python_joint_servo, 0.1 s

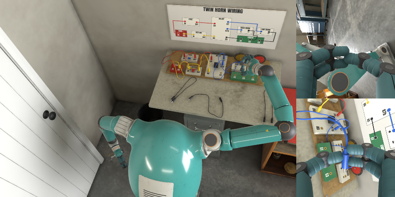R joints 145 107 -101 105 -62 45 -158, 594 -317 1085, 67 47 -57, 71 -17 68, 5, tips 0 -12 129, 12 10 130, -12 10 130. L joints 45 56 -110 53 -23 70 0, 23 370 455, -68 -63 -38, 24 29 -92, 0, tips 0 6 129, 12 -3 130, -12 -3 130. Torso joints 361. Base. Camera -509 -291 2340, 50 29 -82, 29 -94 -16
right.servo_j([2.536, 1.870, -1.769, 1.831, -1.077, 0.789, -2.765])
right.gripper.move(0.005)
right.move_thumb(0.000, -0.012, 0.129)
right.move_index(0.012, 0.010, 0.130)
right.move_middle(-0.012, 0.010, 0.130)
left.servo_j([0.782, 0.985, -1.916, 0.933, -0.394, 1.214, 0.000])
left.gripper.move(0.000)
left.move_thumb(0.000, 0.006, 0.129)
left.move_index(0.012, -0.003, 0.130)
left.move_middle(-0.012, -0.003, 0.130)
torso.move(0.361)
base.move(0.000, 0.000, 0.000)

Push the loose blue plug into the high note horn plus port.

right.servo_j([2.534, 1.767, -1.848, 1.815, -1.167, 0.499, -2.739])
right.gripper.move(0.000)
right.move_thumb(0.000, -0.007, 0.126)
right.move_index(0.012, 0.005, 0.128)
right.move_middle(-0.012, 0.005, 0.128)
left.servo_j([0.778, 0.977, -1.915, 0.919, -0.393, 1.220, -0.002])
left.move_index(0.012, -0.002, 0.130)
left.move_middle(-0.012, -0.002, 0.130)
torso.move(0.363)
